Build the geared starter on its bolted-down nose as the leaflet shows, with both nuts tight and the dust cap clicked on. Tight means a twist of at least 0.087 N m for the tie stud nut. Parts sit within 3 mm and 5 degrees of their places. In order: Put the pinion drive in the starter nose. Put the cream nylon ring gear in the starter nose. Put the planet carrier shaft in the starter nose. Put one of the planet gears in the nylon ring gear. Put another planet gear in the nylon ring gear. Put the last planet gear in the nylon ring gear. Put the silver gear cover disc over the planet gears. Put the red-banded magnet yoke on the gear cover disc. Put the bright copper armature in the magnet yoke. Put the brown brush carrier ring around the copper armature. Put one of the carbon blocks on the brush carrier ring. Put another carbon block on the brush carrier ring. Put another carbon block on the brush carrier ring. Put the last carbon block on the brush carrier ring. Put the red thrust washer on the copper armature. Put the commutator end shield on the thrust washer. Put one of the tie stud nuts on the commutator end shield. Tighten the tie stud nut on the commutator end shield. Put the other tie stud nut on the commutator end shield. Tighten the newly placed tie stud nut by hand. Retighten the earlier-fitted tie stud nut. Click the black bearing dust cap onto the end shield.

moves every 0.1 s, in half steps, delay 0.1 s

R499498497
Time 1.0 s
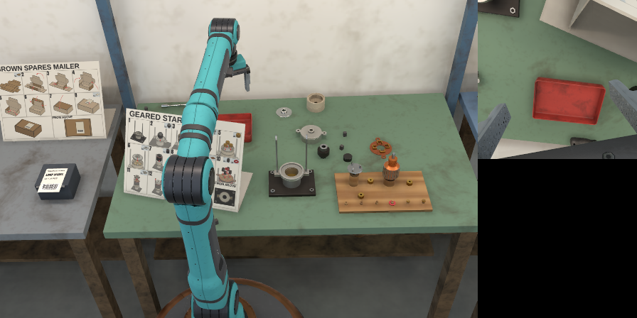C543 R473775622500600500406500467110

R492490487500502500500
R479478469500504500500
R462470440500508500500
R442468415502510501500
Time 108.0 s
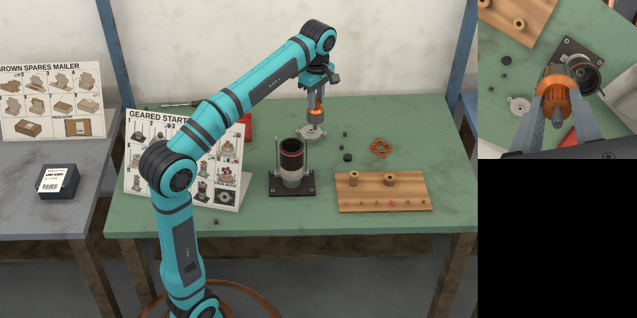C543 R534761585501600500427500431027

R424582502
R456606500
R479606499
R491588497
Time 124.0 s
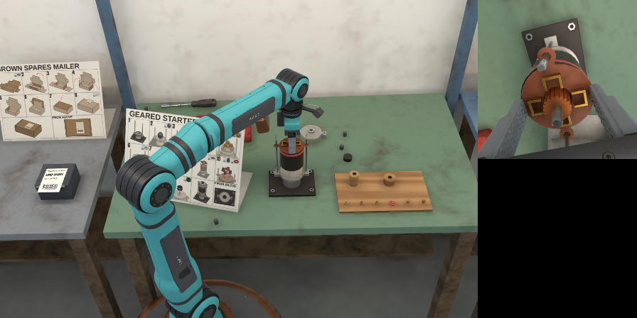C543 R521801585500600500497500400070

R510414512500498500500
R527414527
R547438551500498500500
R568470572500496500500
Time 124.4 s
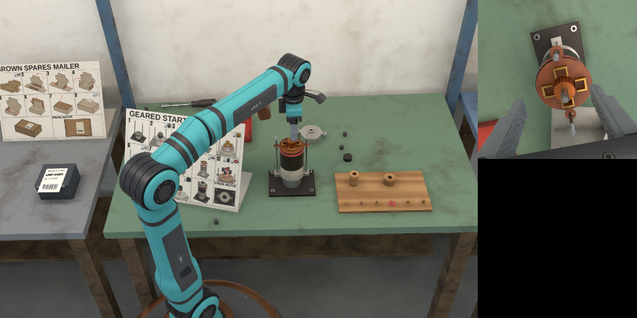C543 R524788588500600500498500400070

R580506586
R584532593500496500500
R583550591500496500500
R580560588502496500500
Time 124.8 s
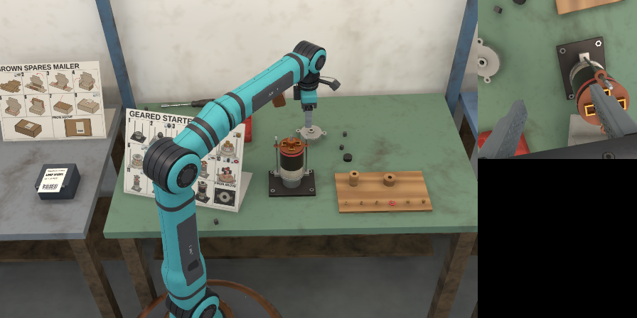C543 R537789603499600500500500400070

R578566586502494498500
R577570584
R575574583500496498500
R576576582500496500500
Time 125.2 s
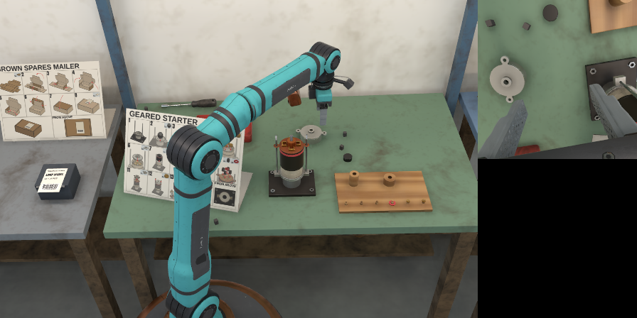C543 R552802619500600500503500400070

R574578580502496500500
R574580578502496500500
R571582577502496498500
R571584577
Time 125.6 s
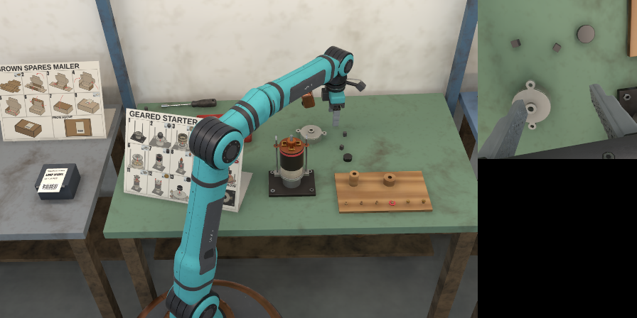C543 R563813631499600500505500400070

R567584573500496498500
R561580565500496500500
R545568549
R530552530
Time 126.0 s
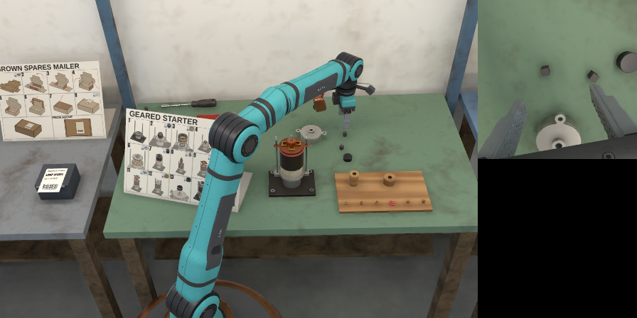C543 R574828643500600499507499400070

R513530513
R504512504
hold
hold
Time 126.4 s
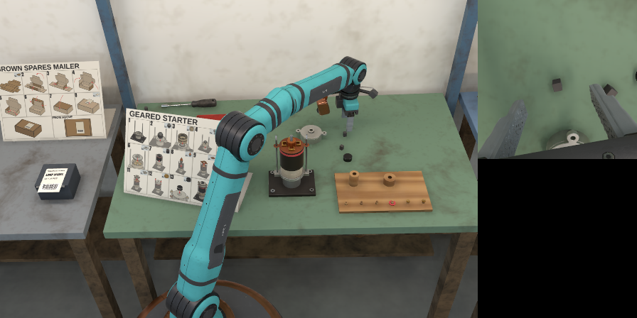C543 R576833646500600500507500400070

hold
R500524498502500500460
R500548498502500500460
R500564498500500500471
R498562498
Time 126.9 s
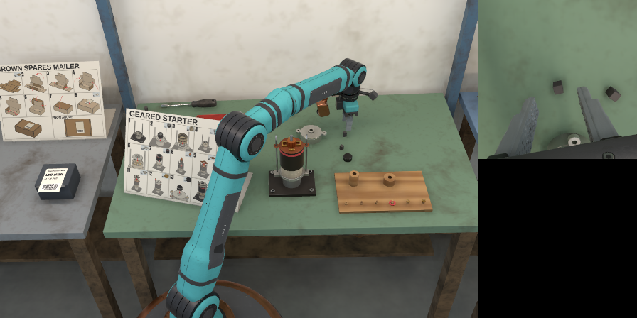C543 R576838646499600500507500400026

R498540498
hold
hold
hold
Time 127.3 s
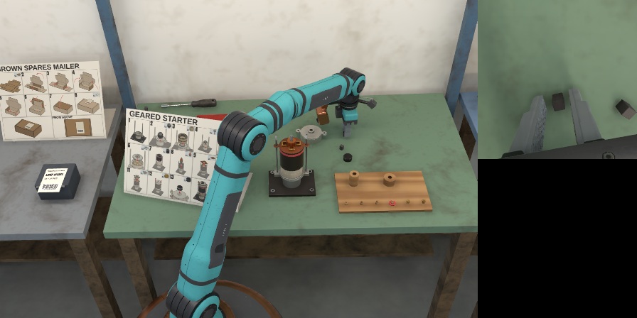C543 R576845646500600500507500400026

hold
R500498498500498500474
hold
hold
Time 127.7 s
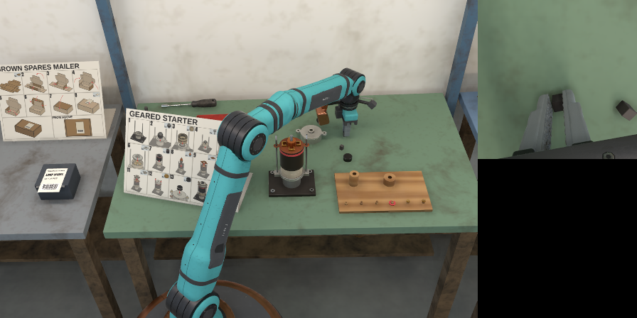C543 R576845646500600500508500400011

hold
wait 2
R498482496
R496452496
R487418485502502498500
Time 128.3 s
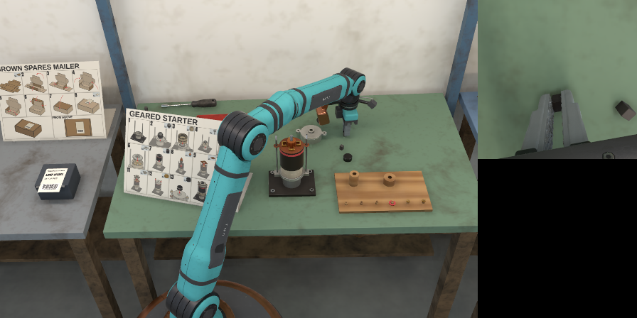C543 R576844646499600500508500400011

R474394468
R458386447500504500500
R445388432
R437394421500504500500
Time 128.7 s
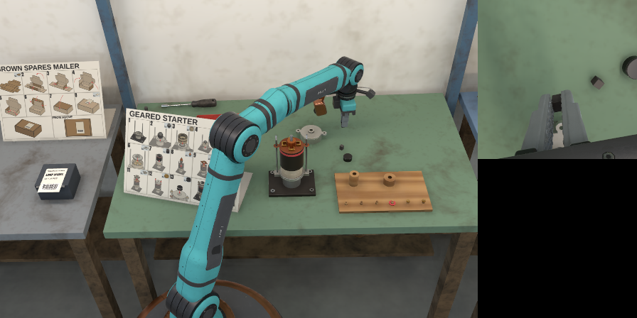C543 R571826639500600500506500400011

R431400415500504500500
R429402410500504500500
R427408408500504502500
R424410406500504502500
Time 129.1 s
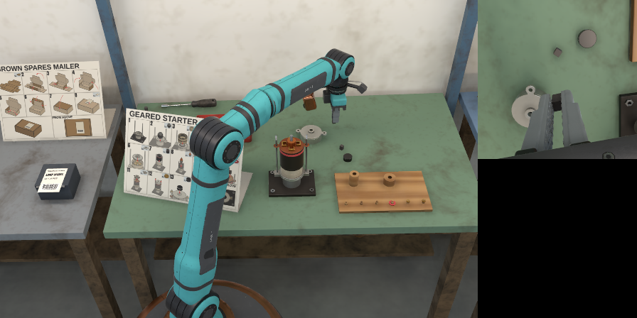C543 R561812627500600501505501400011

R424414405498506500500
R424418401
R421422400498506500500
R420424398
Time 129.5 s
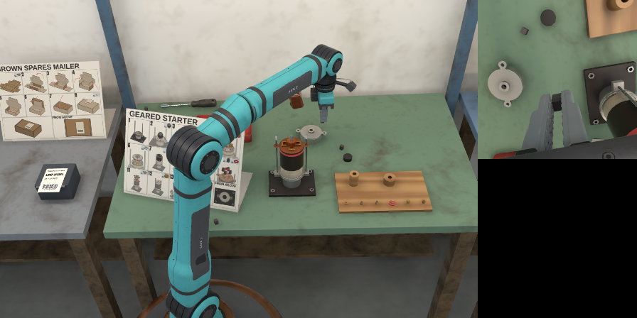C543 R547796610500600500501500400011

R418428399500506502500
R419436399
R422446402500506500500
R433470417
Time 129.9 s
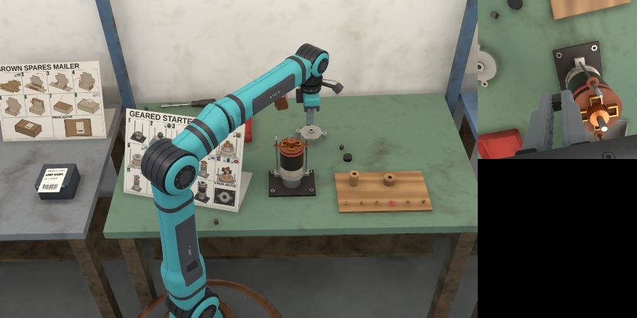C543 R535787595500600500499500400011

R451500437
R471530463
R486552480
R494550490
